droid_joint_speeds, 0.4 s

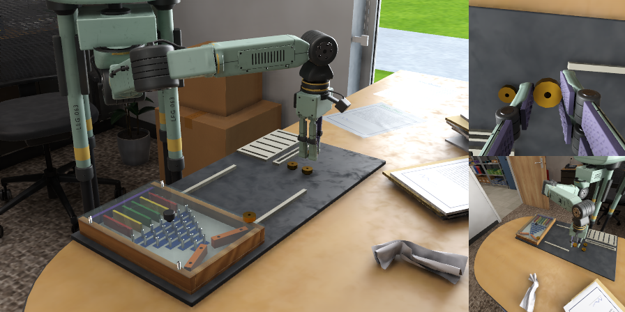R joints -5 110 -89 90 -69 92 53, 552 426 115, 0 -1 -100, 68 -73 0, 25. Torso joints 530. Base. Camera 1732 -3 668, -89 18 -42, 21 98 -1

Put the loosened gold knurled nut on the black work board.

[-0.28, -0.17, -0.24, 0.03, -0.17, -0.25, 0.35, 0.84, 0.000, 0.000, 0.000, 0.000]
